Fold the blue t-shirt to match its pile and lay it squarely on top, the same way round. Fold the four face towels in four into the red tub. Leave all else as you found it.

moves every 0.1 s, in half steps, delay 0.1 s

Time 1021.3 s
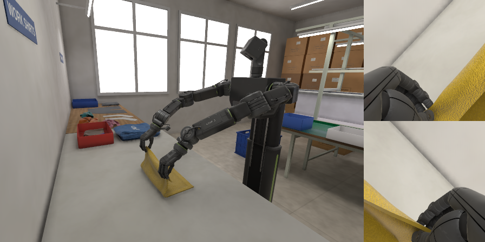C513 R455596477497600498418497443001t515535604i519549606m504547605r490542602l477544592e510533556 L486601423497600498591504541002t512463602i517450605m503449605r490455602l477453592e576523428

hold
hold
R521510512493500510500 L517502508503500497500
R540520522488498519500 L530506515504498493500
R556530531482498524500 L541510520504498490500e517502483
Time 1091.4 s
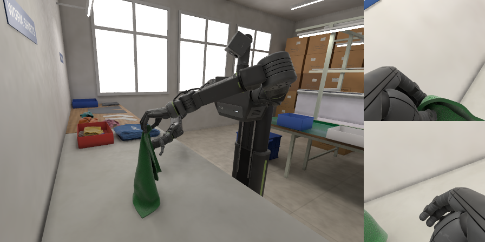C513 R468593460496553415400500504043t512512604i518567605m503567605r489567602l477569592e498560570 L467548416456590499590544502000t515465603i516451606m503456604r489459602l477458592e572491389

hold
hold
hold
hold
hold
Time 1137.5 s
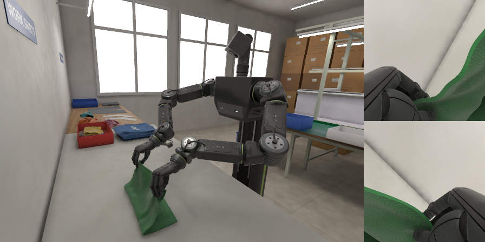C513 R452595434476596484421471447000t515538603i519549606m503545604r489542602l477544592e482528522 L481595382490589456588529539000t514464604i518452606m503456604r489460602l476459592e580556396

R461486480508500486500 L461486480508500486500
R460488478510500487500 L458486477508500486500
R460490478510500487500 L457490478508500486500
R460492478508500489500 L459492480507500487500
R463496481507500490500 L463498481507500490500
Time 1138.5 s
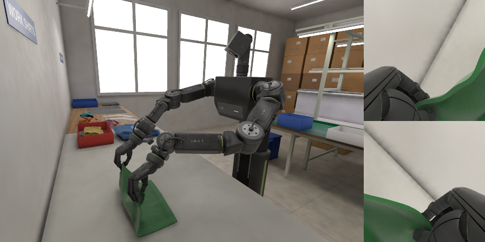C513 R437595425491599494418490444000t515538603i519549606m503545604r489542602l477544592e490530506 L465595374505593465591511541000t515464604i518452606m503456604r489460602l476459592e560548404

R499500501500500500500 L499500501500500500500
hold
hold
hold
R504498504
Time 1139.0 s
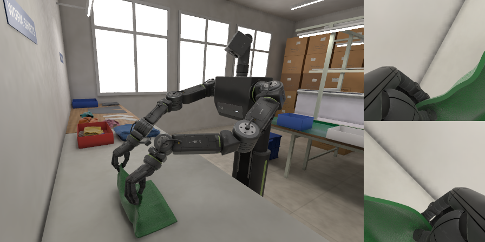C513 R436596425492599494418490444000t515538603i519549606m503545604r489542602l477544592e491530505 L465596374505593465591510541000t515464604i518452606m503456604r489460602l476459592e559548404

hold
hold
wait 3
R506496506
hold
hold
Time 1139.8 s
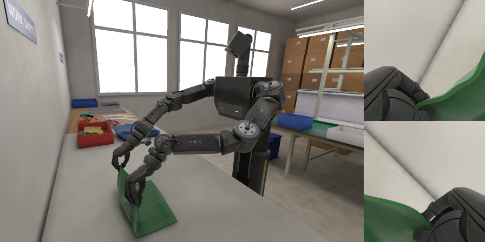C513 R436595425492599494418490444000t515538603i519549606m503545604r489542602l477544592e491530506 L465596374505593465591510541000t515464604i518452606m503456604r489460602l476459592e559548404

hold
hold
hold
R517504511497500506500e490490516 L516504510497500506500
R533510521493500510500 L530510518496502510500
R544518529492500514500 L543518525492502514500
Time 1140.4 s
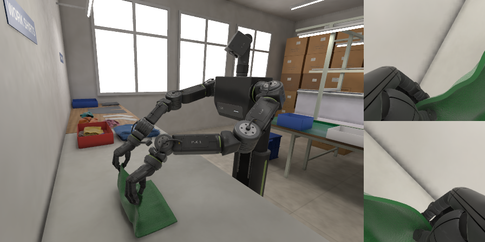C513 R439597426488599492418486445000t515538603i519549606m503545604r489542602l477544592e489529508 L467597375502593464591514540000t515464604i518452606m503456604r489460602l476459592e562550403

R550522531489500514500 L547520529492500517500e560532478
R550524531489500517500 L550524529492500520500e560534483
R550526529488500519500 L549526527491500521500e562534487
R549528527486500520500 L549530527491500521500
R549530527483500520500 L549530527489500523500
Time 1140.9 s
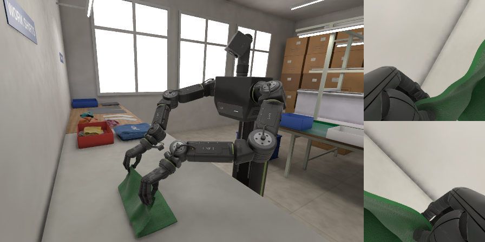C513 R448602432475596484421471447000t515538603i519549606m503545604r489542602l477544592e485531518 L476602380489590457587529539000t514464604i518452606m503456604r489460602l476459592e576557399

R546532527485500522500 L547532526491500524500
R544532526485500522500 L544532526489500526500
R542530523486500520500e507538518 L540532525491502524500
R539530520485500519500e510538513 L537530522491502521500
R534530519486500517500 L534530519490500519500
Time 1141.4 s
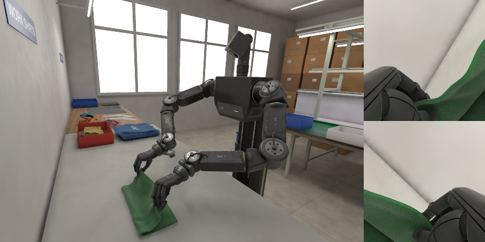C513 R455607436463590476425456450000t515538602i519549606m503545604r489542602l477544592e485539523 L484608384475584452582545536000t514464604i518452606m503455604r489460602l476459592e587565400

R532532519489500517500 L530530518490500519500
R526530516489500517500 L526530516490500519500
R523530514489500517500 L523528514492500517500
R519530512489500514500 L519528512493500516500
R516528510492500511500 L516528510496500513500
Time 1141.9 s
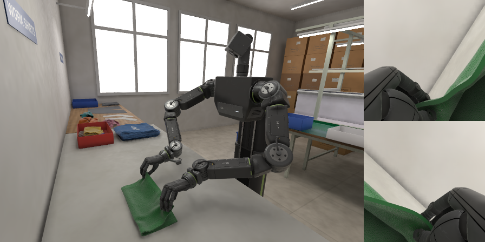C513 R460614438453582469431443454000t515538602i519549606m503545604r489542602l477544592e489547524 L489613387465577447576556533000t514464604i518452606m503455604r489460602l476459592e593570404

R511526508495500509500 L513528510496500510500
R510524507495500509500 L510524507497500509500
R507520504 L507522504497500506500
R503518503 L501516501
R497512500 L497512500
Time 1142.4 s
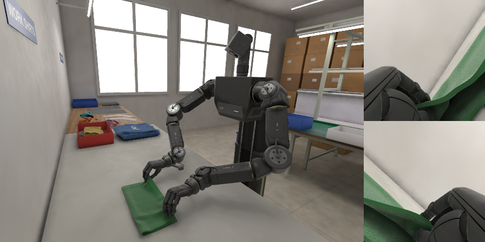C513 R462618439449579466434438456000t515538602i519549606m503545604r489542602l477544592e492552524 L490619388461574446572561532000t514464604i518452606m503455604r489460602l476459592e594573407

R496510499 L496508499
L496504499
hold
hold
hold
hold
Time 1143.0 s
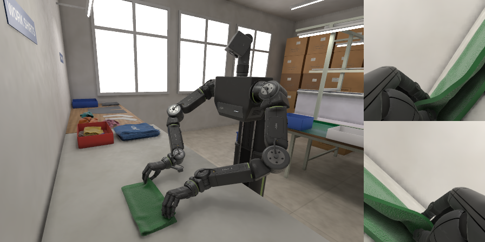C513 R461620439449579466434438456000t515538602i519549606m503545604r489542602l477544592e492553523 L489620387461574446572561532000t514464604i518452606m503455604r489460602l476459592e593573408

hold
R499498501
R497498500
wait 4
R500498500t500512495i498488496r500501500 L500496500t500485493i499513495r500499500l500499500
R497496497t499504498i498493497m501501499r500504500l500503500 L496494499t499493497i499508497m501501500r500496500l500496500
R494494497t498490501i499503499m500508500r500512501l499509500 L494492497t498507501i500497499m500492501r500491500l500490500
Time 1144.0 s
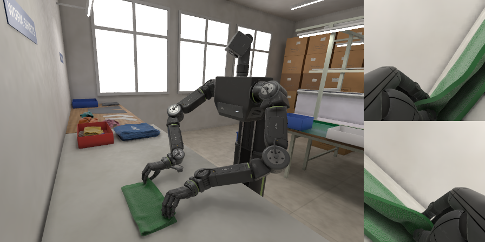C513 R461620438449579466434438456000t515538603i519549606m503545604r489542602l477544592e492553523 L489620387461574446572561532000t514464604i518452606m503455604r489460602l477458592e593573408

R494492497t498491502i499500499m500504501r500507500l500504499 Lt498506501i500500499m500496501r500493500l501495500
R499492501t499485502i499506499m500510501r500507499l501507500 L499494501t498512501i500494499m500491500r500492500l500491500
R503492503t499492501i500504500m500506501r500504499l500506500 L503494503t499506501i500498500m500498500l500495500
R506492506t500490501i500510500m500512501r500509500l499511500 L504492504t500508500i500493500m500493500r500491500l500492500
R509492505t500498500i500505500m500507501r500504500l500505500 L509492505t500502500i500498500m500498500r500496500l500496500
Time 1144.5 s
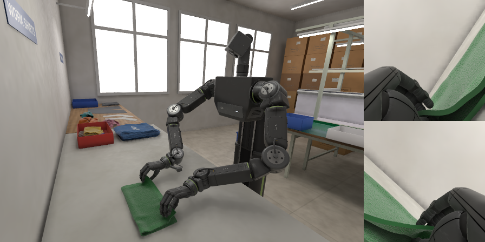C513 R460618438449579466434438456019t512524604i518556605m503556605r489554602l477555592e492552523 L489619387461574446572561532015t512475605i518447605m503447605r489448602l477446592e593573407

R514494511t500494500i500507500m500507500r500507500l500508500 L516492507t500506500i500493500m500493500r500492500l500492500
R522494515t500494500i500505500m500504500r500507500l501507500 L524492512t500508500i500492500m500492500r500491500l500491500e518494490
R529494522 L533494515i500492500l500491500
R533494523t500496500m500501500 L536494518
R532496522l500501500 L534496516
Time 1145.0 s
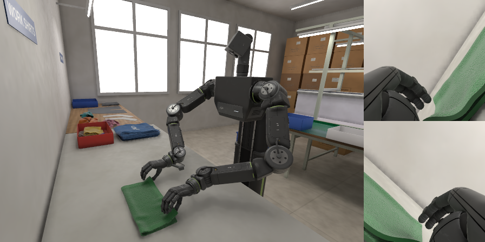C513 R463617440449579466434438456034t512517605i518563605m503563605r489563602l477565592e491552526 L492617389461574446572561532033t512483605i518438605m503438605r489437602l477436592e597572406

R526490519 L530490515
R520470517 L523468511
R516446512 L517446508
R510434507 L510432507
R506436503e482480524 L507436504
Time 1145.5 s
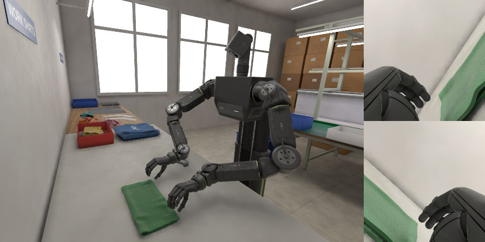C513 R468612443449579466434438456035t512516604i518563605m503563605r489564602l477565592e488550530 L498612391461574446572561532035t512484605i518437605m503437605r489436602l477434592e602570403

R501454501e490490519 L503454503
hold
hold
hold
L501498501
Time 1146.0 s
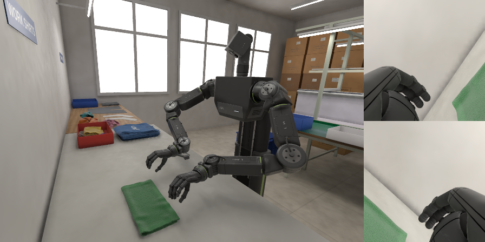C513 R468605443449579466434438456035t512516604i518563605m503563605r489564602l477565592e487549533 L498605391461574446572561532035t512484605i518437605m503437605r489436602l477434592e603569401

hold
B503502500
B512508500
B525516500
B538523499
R497504492 B546528499
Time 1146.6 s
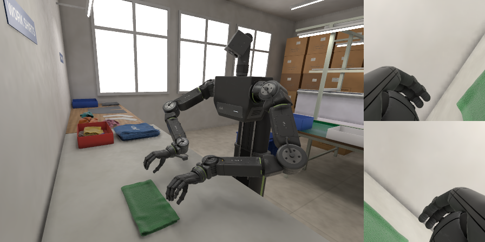C513 R462605432449579466434438457035t512516604i518563605m503563605r489564602l477565592e482549523 L491605380461574446572562532035t512484605i518437605m503437605r489436602l477434592e598569392

B549530500
B547529500
B541525500
B531519499
B518511500
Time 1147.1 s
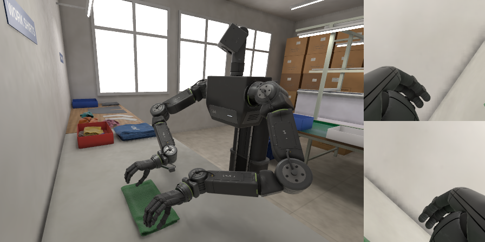C513 R450606411449579466434439456035t512516604i518563605m503563605r489564602l477565592e469549501 L480606358461575446572561532035t512484605i518437605m503437605r489436602l477434592e585569369

hold
hold
hold
hold
hold
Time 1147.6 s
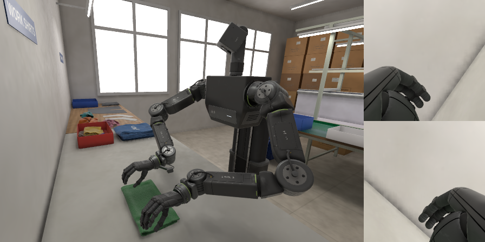C513 R450605411448579466434438457035t512516604i518563605m503563605r489564602l477565592e469549499 L479605358461574446572562532035t512484605i518437605m503437605r489436602l477434592e585569368

hold
hold
hold
R506494503506488497500t500499500i500501500m500501500r500501500l500501500 L510488507506504497500t500501500
R507490501511476491500t500498500i500502500m500502500r500502500l500502500 L514482508511508494500m500499500r500499500
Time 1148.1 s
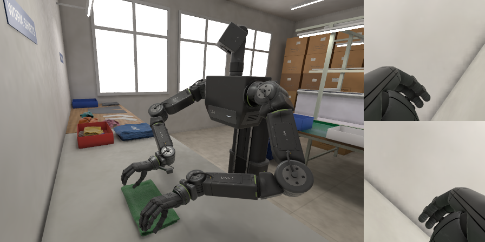C513 R450605410449579466435439455035t512516604i518564605m503563605r489564602l477565592e468548499 L479605358461575446573561532035t512484605i518437605m503437605r489436602l477434592e585568367

R510488501515464490500 L520476508518512493500
R511488503517460488500t500497500i500502500m500502500r500502500l500503500 L523472511520514491500i500499500l500499500
R514488503517460488500e475448523 L523470511520514491500
R514490503518460487500t500497500i500502500m500502500r500502500l500502500 L523470511520514491500t500501500m500499500
R513490501518460487500 L520472511520514491500
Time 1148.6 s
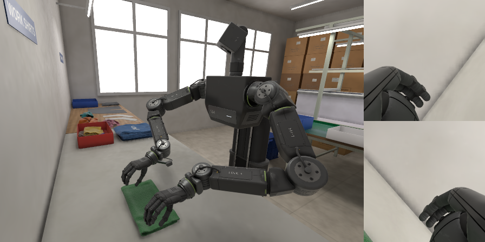C513 R453603410465587464445450433041t512512604i518566605m503566605r489566602l477569592e463539505 L483600360461583460579552532037t512485605i518436605m503436605r489436602l477434592e590562361

R511492500518460487500t500498500i500502500m500502500r500502500l500502500 L519472510520514491500i500499500r500499500
R511494500520460488500r500502500 L517470508520514491500
R513494501518460490500t500498500i500502500m500502500r500503500l500502500 L516470507520514491500t501501500l500499500
R514496500517460488500r500502500 L514470505520514491500
R514496500517460488500t501498500i500502500m500502500r500502500l500502500 L514470505520514491500i500499500m500499500r500499500
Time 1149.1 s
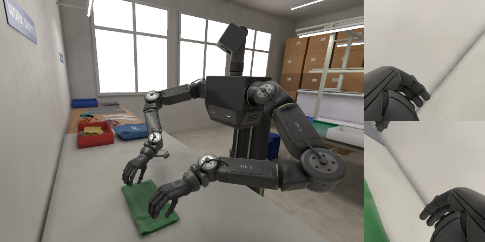C513 R456603410483594469465465413047t512510604i518569605m503569605r489570602l477571592e460530506 L487594362464591477586542531039t513486605i518435605m503435605r489435602l477433592e594553356

R516496498518460487500i500502500m500502500 L511470505520514491500t500501500
R514496500520460488500 L510468504520514491500
R516496498518462493500t500499500 L510468504515514493500
R517500500517460497500 L509466505510514493500
R520502500514460500500 L509464505504514493500
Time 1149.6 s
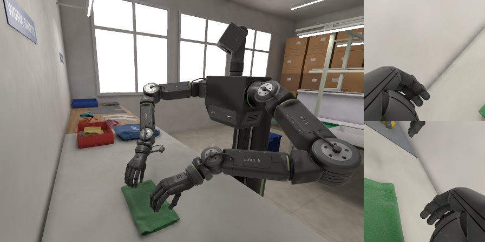C513 R459603409496597478487477403050t513508605i518570605m503570605r489571602l477573592e460519500 L489589363468594490590534527040t513487605i518434605m503434605r489434602l477433592e596545351

R520506500514460503500 L507460504501514493500
R523508500514458503500 L507460504500514494500
R523512500514458503500 L507458504500514494500
R523514500514458503500 L504460504501512493500
R523518500514460503500 L504460504503512494500
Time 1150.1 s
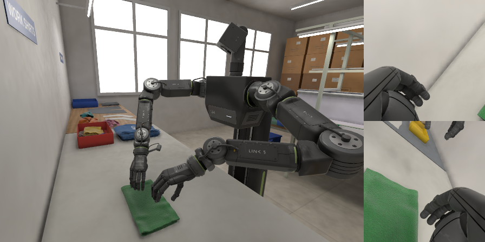C513 R463605409500599487516487402050t513508605i518570605m503570605r489571602l477573592e462513491 L490581363471596494594529518040t513487605i518434605m503434605r489434602l477433592e597538349

R520520500514460503500 L504464504503512494500
R517522500514458503500e517512453 L504470504501514496500e498484496
R514524500514458503500e518522459 L504476504500514494500e496476493
R511528500514460503500e516534463 L502482504500514494500
R507536501511472503500e512546476
